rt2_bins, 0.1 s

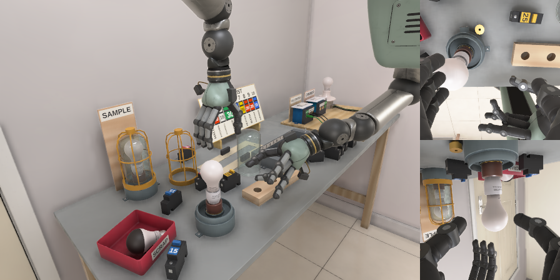R 346 116 149, 61 71 -34, -76 65 -1, 57, tips 0 -38 145, 23 100 131, 0 36 146, -23 99 132. L 439 140 240, 0 0 -100, -20 -98 0, 104, tips 0 60 145, 23 -60 147, 0 -61 147, -23 -59 147. Base. Camera 34 656 494, 61 -70 -38, -77 -63 -6

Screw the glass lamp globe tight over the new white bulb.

0 128 128 128 128 128 128 140 128 128 128 128 128 128 128 128 128 128 128 128 132 112 129 128 128 142 46 128 128 128 128 128 128 128 128 128 128 128 128 128 128 128
